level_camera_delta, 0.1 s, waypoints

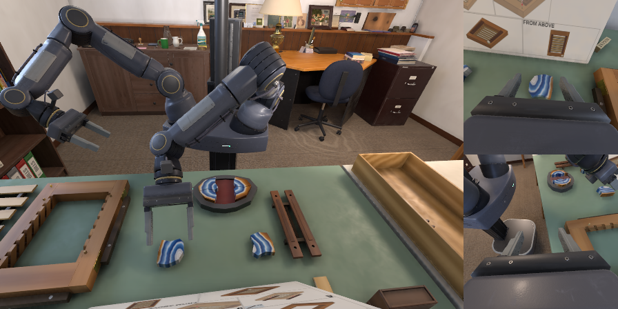R -405 390 592, 83 55 2, 3 -1 -100, 72. L -123 453 295, 14 58 -80, -99 0 -17, 80. Base. Camera 1308, 2 59 81, 100 -4 0

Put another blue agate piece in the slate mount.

R501500500 L499501499500500500500 B500500500
